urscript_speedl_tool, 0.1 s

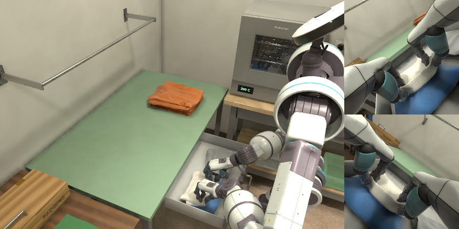R 230 1189 1096, -21 98 4, -95 -21 21, 7, tips 16 37 154, 29 60 154, 6 68 156. L 175 1194 975, -15 98 13, 77 20 -61, 0, tips 24 -41 154, 30 -62 155, 6 -60 154. Base. Camera 1938, 1 57 82, 100 -1 0

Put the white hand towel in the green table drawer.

speedl(in_tool([0.007, -0.033, 0.002, 0.07, 0.05, -0.06]), a=5) # right
rq_move(254) # right
set_thumb([0.000, 0.000, 0.000]) # right
set_index([0.000, 0.000, 0.000]) # right
set_middle([0.000, 0.000, 0.000]) # right
speedl(in_tool([0.012, 0.039, -0.001, -0.12, -0.04, 0.01]), a=5) # left
rq_move(255) # left
set_thumb([0.000, 0.000, 0.000]) # left
set_index([0.000, 0.000, 0.000]) # left
set_middle([0.000, 0.000, 0.000]) # left
set_base([0.000, 0.000, 0.00])
